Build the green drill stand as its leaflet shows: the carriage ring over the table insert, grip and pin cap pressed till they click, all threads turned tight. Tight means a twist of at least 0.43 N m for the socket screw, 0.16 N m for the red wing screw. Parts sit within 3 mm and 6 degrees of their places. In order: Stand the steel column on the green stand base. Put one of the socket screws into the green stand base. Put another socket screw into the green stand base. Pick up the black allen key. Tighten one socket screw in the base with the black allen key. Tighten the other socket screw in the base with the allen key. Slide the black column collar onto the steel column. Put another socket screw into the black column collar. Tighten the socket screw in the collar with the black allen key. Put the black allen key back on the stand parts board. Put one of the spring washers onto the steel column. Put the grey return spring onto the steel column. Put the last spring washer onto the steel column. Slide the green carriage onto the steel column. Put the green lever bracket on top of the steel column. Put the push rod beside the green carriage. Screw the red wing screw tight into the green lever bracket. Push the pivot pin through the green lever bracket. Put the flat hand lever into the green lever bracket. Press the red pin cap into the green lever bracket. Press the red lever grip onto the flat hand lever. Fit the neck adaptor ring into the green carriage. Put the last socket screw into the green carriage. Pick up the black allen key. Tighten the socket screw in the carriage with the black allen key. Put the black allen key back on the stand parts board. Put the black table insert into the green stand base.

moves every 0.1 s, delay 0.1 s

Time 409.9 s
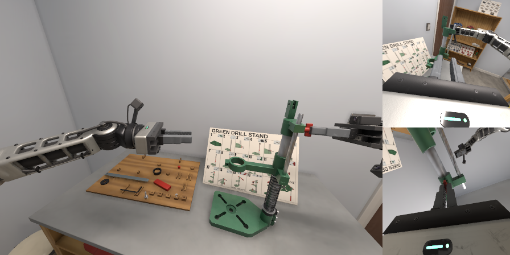C520 R579532332405502530471466410005e614525245 L499536331600503503503500400020e385544290 E522520

R500500500453501515500
R500500501470500510500
hold
R500500500498500501500
hold
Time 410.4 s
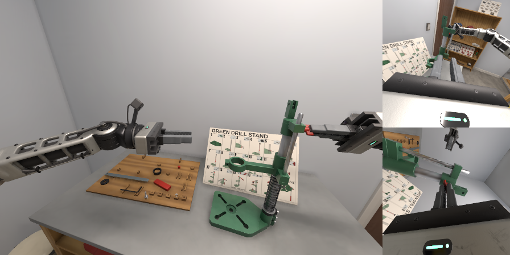C520 R579532332405502530483415451005e613522246 L499536331600503503503500400020e385544290 E522520

hold
R500500500500500500537
hold
hold
hold
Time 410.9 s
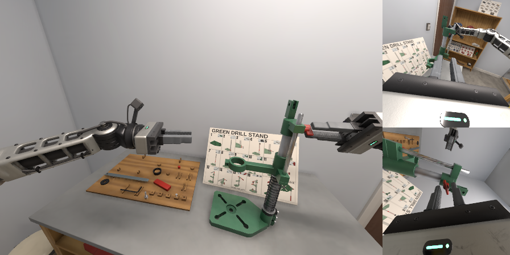C520 R579532332405501531483414451042e613522245 L499536331600503503503500400020e385544290 E522520

R500500500504500499500
R500500500522500493500
R500500500540500487500
R500500500549499484500e501505499
R500500500550499484500
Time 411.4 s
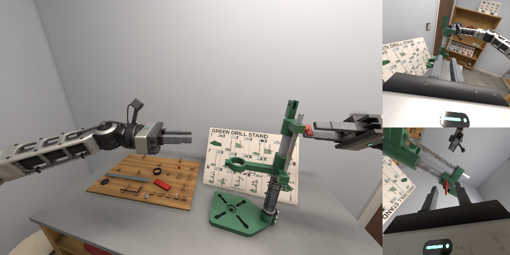C520 R579532332405501531474443422042e614524245 L499536331600503503503500400020e385544290 E522520

R500499500551499484500
R500500500551500484500
R500500500551500484500
R500500500551500484500e502506499
R500500500551500483500
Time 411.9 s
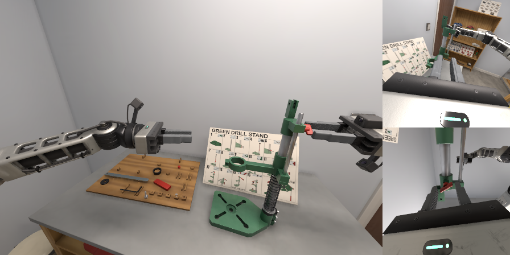C520 R579531332405501531471529409042e615528244 L499536331600503503503500400020e385544290 E522520

R500500500551499483500
R500500500551499484500
R500500500551499484500
R500500500551500484500e501505499
R500500500551500484500
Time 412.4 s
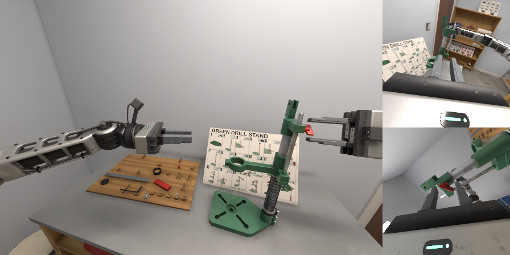C520 R579531332405501530496598483042e616533244 L499536331600503503503500400020e385544290 E522520

R500500500551500484500
R501500500550500484500
R501500500550499484500
R500500500551499483500
R499501500551499484500e500508501
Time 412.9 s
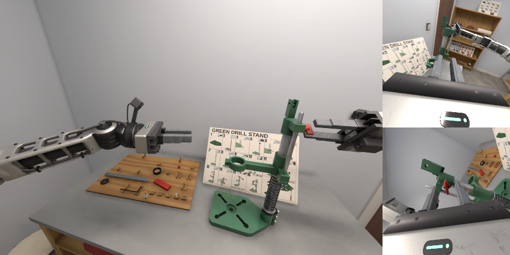C520 R579531332405501531521576562042e616537244 L499535331600503503503500400020e385544290 E522520

R500500500551499484500
R500500500551500484500
R500500500551500484500
R500500500551499484500e499505501
R500500500551499483500
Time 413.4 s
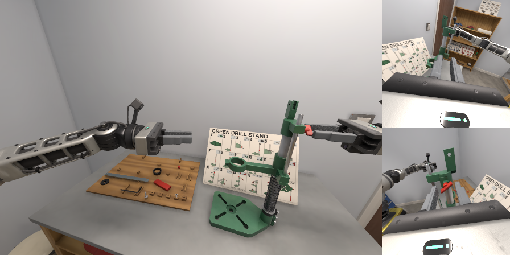C520 R579532332405501531531486594042e616543245 L499536331600503503503500400020e385544290 E522520

R500499500551499483500
R499500500551499484500
R500500500551499484500
R500500500547500485500
R500500500529500491500
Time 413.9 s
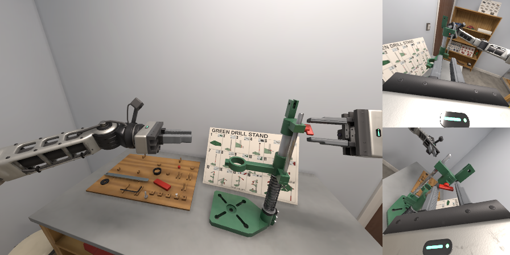C520 R579531332405502531509406532042e615547246 L499536331600503503503500400020e385544290 E522520

R500500500511500497500
R500500500
hold
R500500500499500500460
R500500500499500500460
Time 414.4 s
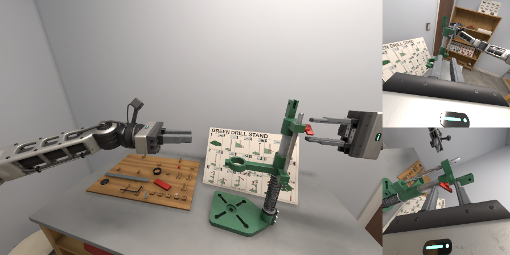C520 R579531332405501531504401514042e615548246 L499536331600503503503500400020e385544290 E522520

R500500500500500500478
hold
R500500500497500501500
R500500500479500506500e501494500
R500499500460500513500
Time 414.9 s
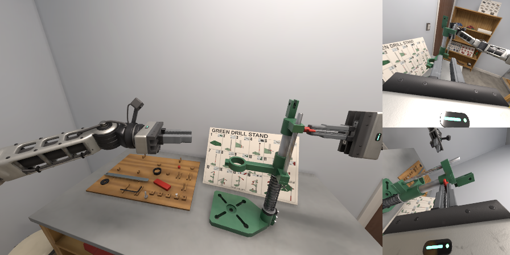C520 R579531332405501531505402520005e615547246 L499536331600503503503500400020e385543290 E522520

R500500500451501516500
R500499500449501516500e503488497
R500499500449501516500
R500499500449501516500
R500499500449501516500
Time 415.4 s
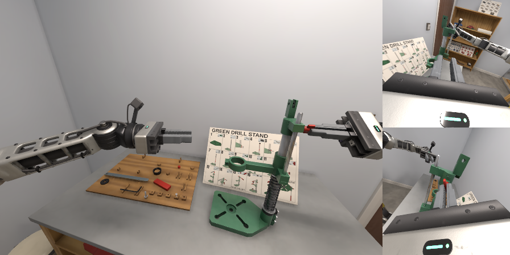C520 R579531332405501531528461588005e616542245 L499535331600503503503500400020e385543290 E522520

R500499500449501516500
R500499500449500516500
R499499500449500516500e500488499
R499499500449500515500
R499499500449500515500
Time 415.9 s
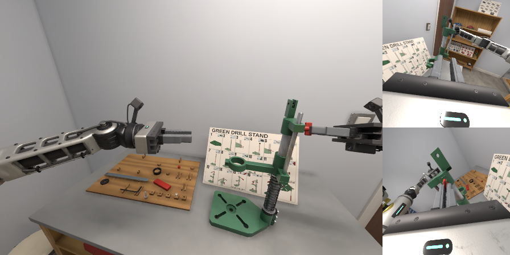C520 R579532332405501531527547584005e616539245 L499536331600503503503500400020e385544290 E522520

R499499500449501516500
R499499500449501516500
R499500500449501517500e500491500
R499500500449500517500
R499500500449500516500
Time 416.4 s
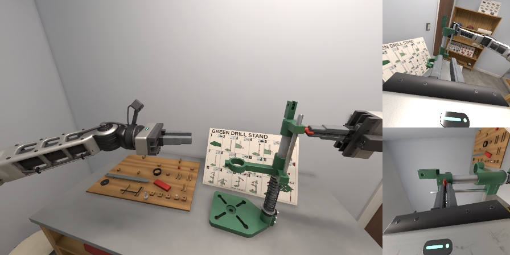C520 R579532332405501531501600498005e616534244 L499536331600503503503500400020e385544290 E522520

R500500500449501516500
R500500500449501517500e499490500
R500500500449501517500
R499500501449500516500
R499500501449500516500
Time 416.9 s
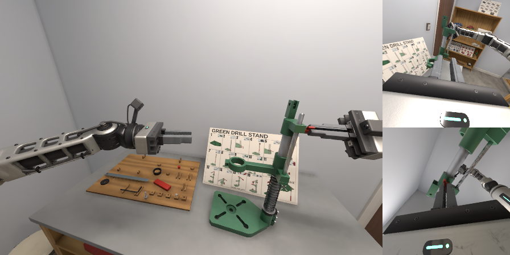C520 R579531332405501531476561424005e616529244 L499536331600503503503500400020e385544290 E522520

R499501500449500517500e497491501
R499501500449501517500
R499501500449501517500
R499501500449500517500
R499501500449500517500
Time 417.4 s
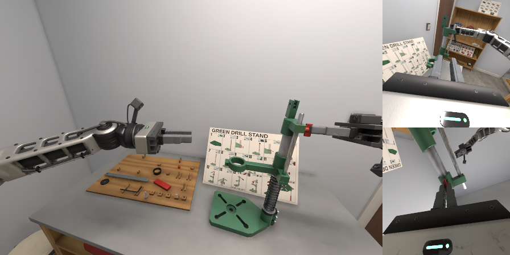C520 R579531332405502531470467411005e614525245 L499536331600503503503500400020e385544290 E522520

R499501501452501515500e496490502
R499500500470500510500
R499500500489500504500
hold
hold
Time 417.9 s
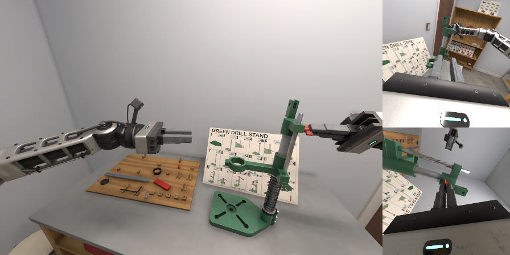C520 R579531332405501531483415451005e613522245 L499536331600503503503500400020e385544290 E522520

R500500500500500500537
hold
hold
R500500500
R500500500504500498500
